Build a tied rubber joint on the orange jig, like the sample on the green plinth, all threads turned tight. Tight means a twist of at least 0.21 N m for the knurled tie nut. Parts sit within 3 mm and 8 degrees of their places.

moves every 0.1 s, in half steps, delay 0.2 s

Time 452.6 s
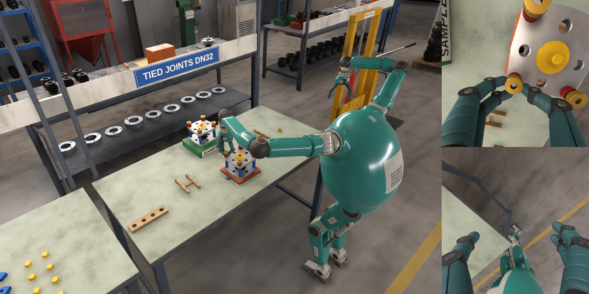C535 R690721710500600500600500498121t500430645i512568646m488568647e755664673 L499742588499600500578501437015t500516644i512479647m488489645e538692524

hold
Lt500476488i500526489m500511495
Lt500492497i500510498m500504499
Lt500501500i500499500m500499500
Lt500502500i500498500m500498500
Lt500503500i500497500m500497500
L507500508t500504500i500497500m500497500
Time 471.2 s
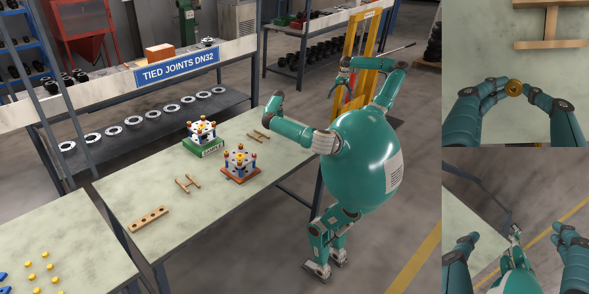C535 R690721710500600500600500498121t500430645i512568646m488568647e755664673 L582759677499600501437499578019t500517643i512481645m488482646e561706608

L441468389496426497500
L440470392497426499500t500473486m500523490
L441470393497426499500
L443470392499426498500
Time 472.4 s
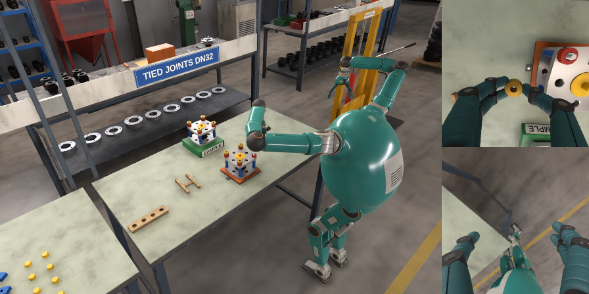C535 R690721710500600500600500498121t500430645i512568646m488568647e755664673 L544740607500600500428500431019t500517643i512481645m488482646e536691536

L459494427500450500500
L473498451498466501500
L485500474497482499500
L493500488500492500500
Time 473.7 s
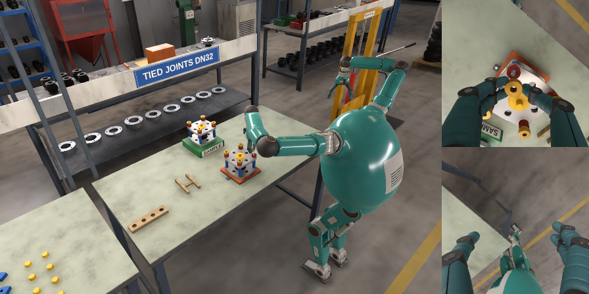C535 R690721710500600500600500498121t500430645i512568646m488568647e755664673 L535738586500600500470500405019t500517643i512481645m488482646e545682512

L510516497
L504516500
L500508500
hold
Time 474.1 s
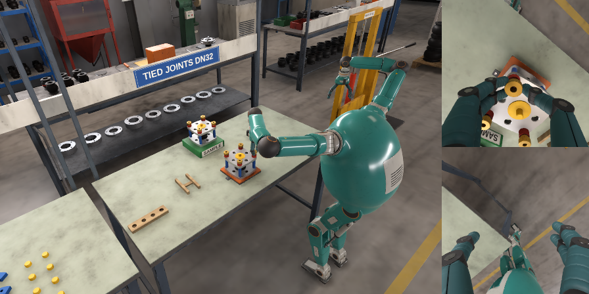C535 R690721710500600500600500498121t500430645i512568646m488568647e755664673 L538741585500600500470500405019t500517643i512481645m488482646e546681511

hold
L499504498500548500500
L499504498500596500500
L499504498498614501500
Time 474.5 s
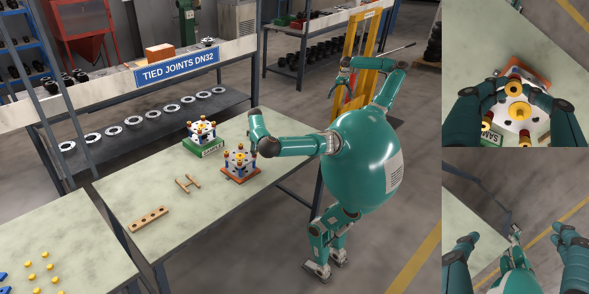C535 R690722710500600500600500498121t500430645i512568646m488568647e755664673 L538741585500600500466500406019t500517643i512481645m488482645e546681511

L499504498498616501500
L499504498498618501500
L499504498499618503500
L499504498499618503500
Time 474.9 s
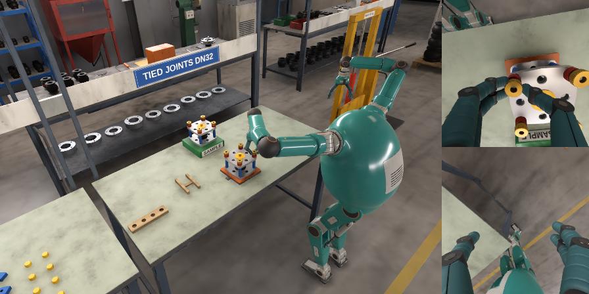C535 R690722710500600500600500498121t500430645i512568646m488568647e755664673 L538741586500600501408501461019t500517643i512482645m488482646e546682511

L499504498498618501500
L498504497498618501500
L498504497501618502500
L498504497501618502500
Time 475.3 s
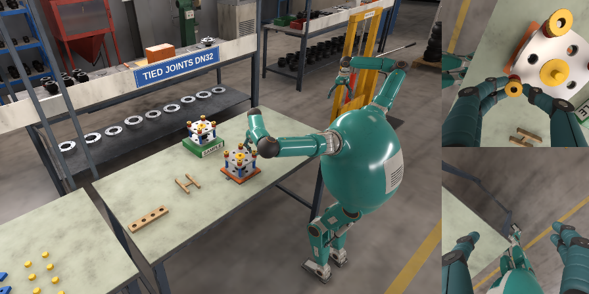C535 R690722710500600500600500498121t500430645i512568646m488568647e755664673 L538741586501600500411500545019t500517643i512482645m488482645e546682511

L499504498499618503500
L499504498499618503500e501494502
L499504498501618502500
L499504498501618502500t500473486i500522490
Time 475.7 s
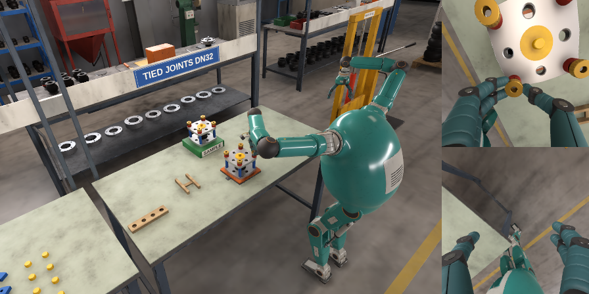C535 R690722710500600500600500498121t500430645i512568646m488568647e755664673 L538741586500600500477500597019t500518643i512482645m488482645e545683512

L498504497500618500500
L499504498498618501500
L499504498501618502500
L499504498501618502500
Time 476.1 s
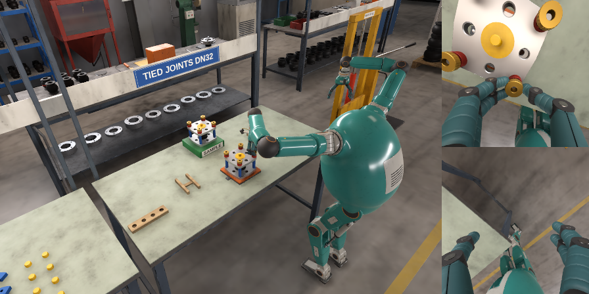C535 R690722710500600500600500498121t500430645i512568646m488568647e755664673 L538741586501600500559500581019t500518644i512482645m488482645e545682512

L499504498500616500500
L499504498500616500500
L499504498500618500500
L499504498500618500500
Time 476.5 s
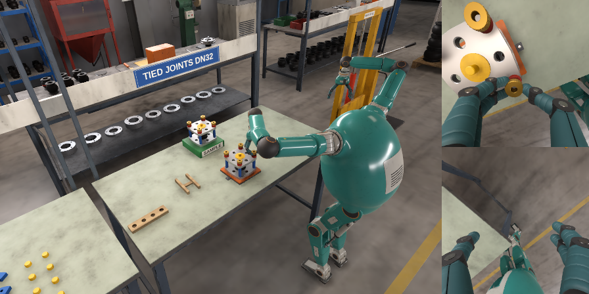C535 R690721710500600500600500498121t500430645i512568646m488568647e755664673 L538741586500600500600500509019t500518643i512482645m488482645e545683512

L499504498500618500500
L499504498500618500500
L499504498500610500500
L499504498500570500500
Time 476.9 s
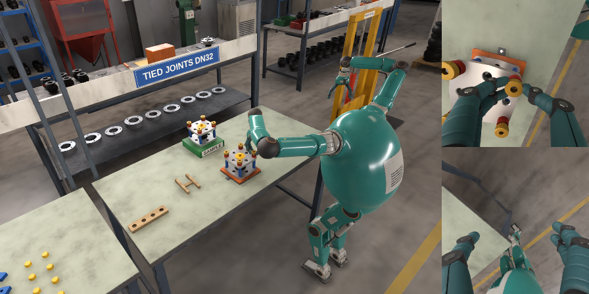C535 R690721710500600500600500498121t500430645i512568646m488568647e755664673 L539741586500600500571500430019t500518643i512482645m488482645e546683511

L499504498500528500500
hold
hold
Lt500479490i500518493m500517493
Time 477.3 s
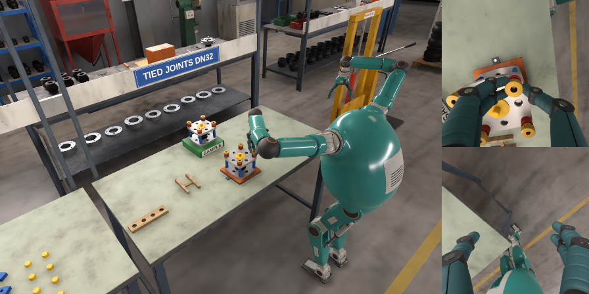C535 R690721710500600500600500498121t500430645i512568646m488568647e755664673 L538741585500600500536500407019t500518643i512482645m488482645e546683511

L500504500500496500500t500493497i500506498m500506498
L500502500500456500500t500501500i500499500m500499500
L499502498499410498500t500502500i500498500m500498500
L499500498499388498500t500502500i500498500m500498500
L498498501499384498500e501494502
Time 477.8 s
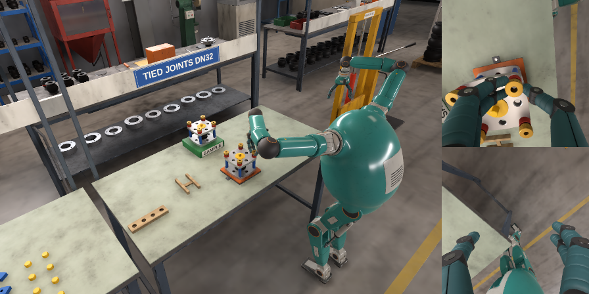C535 R690721710500600500600500498121t500430645i512568646m488568647e755664673 L539741585500600501548501412021t500519644i512481645m488481646e546683511

Re498494497 L498498501499384498500m500499500
L501498502500384500500
L501500502500384500500
L499502503500384500500
